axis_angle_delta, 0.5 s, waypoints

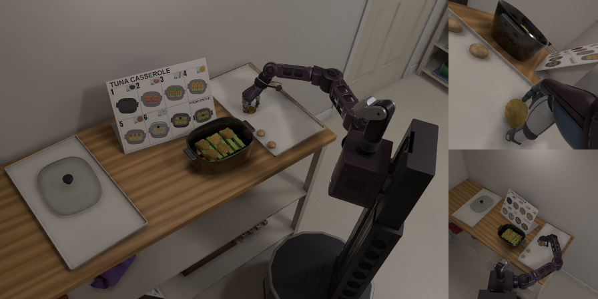R 546 -321 15, 1 1 -100, 56 83 2, 40, tips 12 1 104, 12 70 105, 5 37 62, -8 34 55, -18 33 50. Base. Camera 209 1154 1398, 19 -64 -74, -93 -35 6

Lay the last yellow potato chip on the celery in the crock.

position: 0.0 -0.1 -0.2; rotation: -0.29 0.93 -0.25 0.2; gripper: 1.9; thumb: 0.1 1.6 0.0; index: 0.1 -1.3 -0.1; middle: 0.0 0.0 -0.5; ring: 0.0 0.0 -0.3; little: 0.1 0.1 -0.3
base: 0.0 0.0 0.0
